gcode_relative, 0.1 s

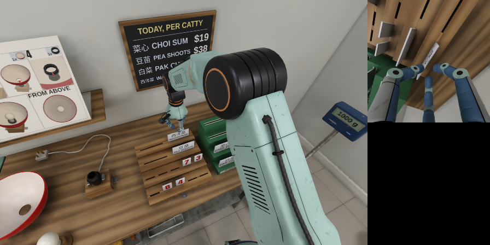R 544 135 950, -1 -1 -100, 98 20 -1, 23, tips 0 -20 146, 17 10 146, -17 10 146. Base. Head -10 48. Camera 50 196 1535, 66 -12 -74, -18 -98 0

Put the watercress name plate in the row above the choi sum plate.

G91 G1 X-0.1 Y-0.6 Z-1.6 A0.0 B0.0 C0.0 S23.4
